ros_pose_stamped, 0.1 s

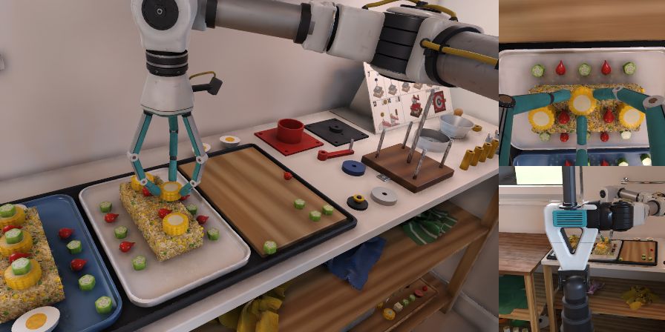R 593 -123 81, -1 0 -100, -79 61 0, 36, tips 0 -24 199, 21 12 200, -21 12 200. Camera 112 162 458, 61 -60 -51, -66 -75 9
pose: {position: {x: 0.5927, y: -0.1231, z: 0.0811}, orientation: {x: 0.441, y: -0.897, z: 0.000, w: 0.004}}
gripper: {position: 0.0359}
thumb: {thumb_x: 0.0000, thumb_y: -0.0241, thumb_z: 0.1990}
index: {index_x: 0.0215, index_y: 0.0118, index_z: 0.1996}
middle: {middle_x: -0.0213, middle_y: 0.0120, middle_z: 0.1996}

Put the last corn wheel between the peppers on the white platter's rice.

pose: {position: {x: 0.5894, y: -0.0942, z: 0.0697}, orientation: {x: 0.447, y: -0.894, z: -0.002, w: 0.003}}
gripper: {position: 0.0209}
thumb: {thumb_x: 0.0000, thumb_y: -0.0204, thumb_z: 0.1982}
index: {index_x: 0.0151, index_y: 0.0082, index_z: 0.1983}
middle: {middle_x: -0.0154, middle_y: 0.0092, middle_z: 0.1981}
